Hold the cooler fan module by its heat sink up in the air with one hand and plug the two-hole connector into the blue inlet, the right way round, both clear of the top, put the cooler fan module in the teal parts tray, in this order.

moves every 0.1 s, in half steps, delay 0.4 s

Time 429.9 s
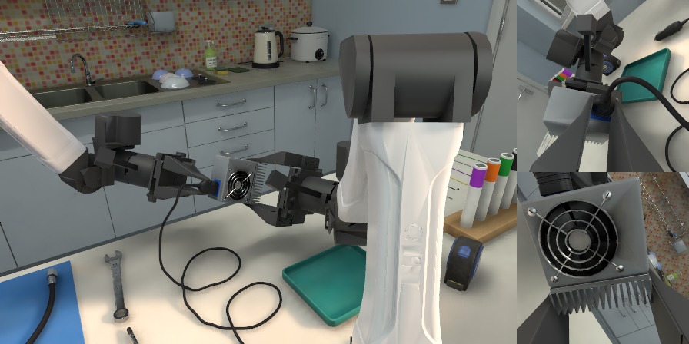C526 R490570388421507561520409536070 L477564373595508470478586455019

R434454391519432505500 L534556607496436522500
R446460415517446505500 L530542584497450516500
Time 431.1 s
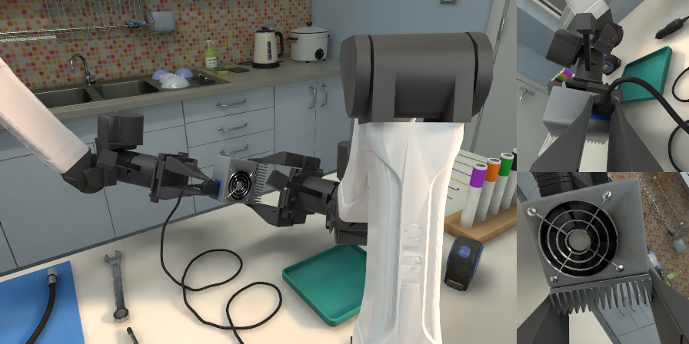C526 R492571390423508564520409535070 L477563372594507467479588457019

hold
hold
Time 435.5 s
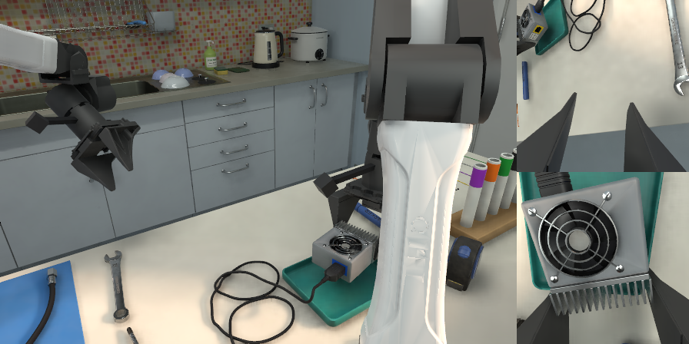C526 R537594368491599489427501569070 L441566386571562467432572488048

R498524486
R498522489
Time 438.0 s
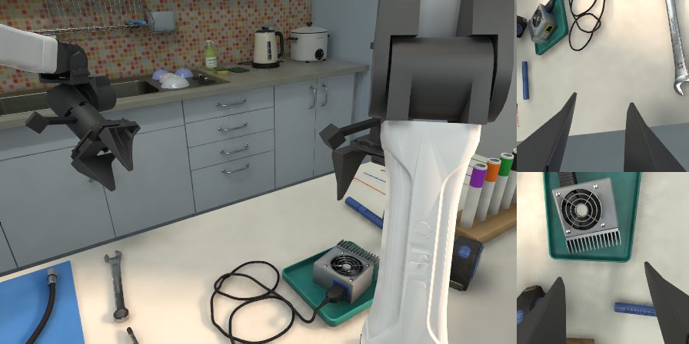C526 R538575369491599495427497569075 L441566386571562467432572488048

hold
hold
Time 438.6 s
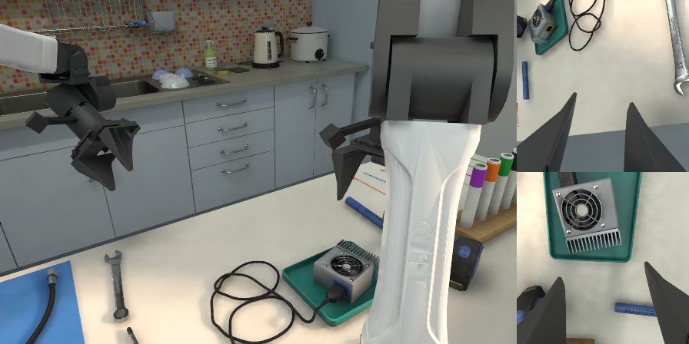C526 R538575369491599495427497568075 L441566386571562467432572488048

hold
hold
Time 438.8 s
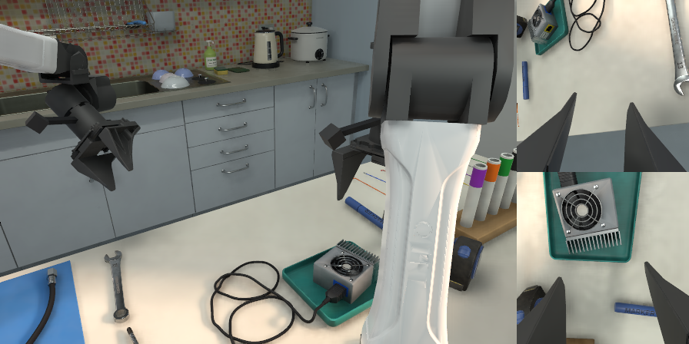C526 R538575369491599495427497568075 L441566386571562467432572488048

done
